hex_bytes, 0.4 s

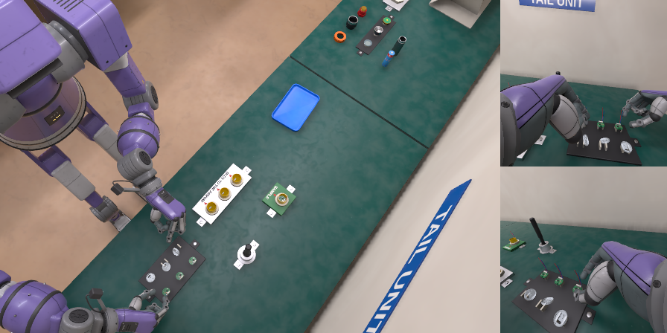R -195 1071 46, 30 76 57, 89 0 -46, 13, tips 16 25 123, 16 62 123, 6 43 73, -10 41 65. L -172 1018 194, -1 71 -71, -93 26 27, 0, tips 21 -44 81, 17 -47 124, 6 -43 75, -10 -40 66. Base. Camera 1128, 4 93 37, 100 -5 0

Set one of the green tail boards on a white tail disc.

81E82E8F9800800800BEC8028237FD8008008008007F38068008008008068017FE800800800FFF800800800800800800800800800800800800800800800
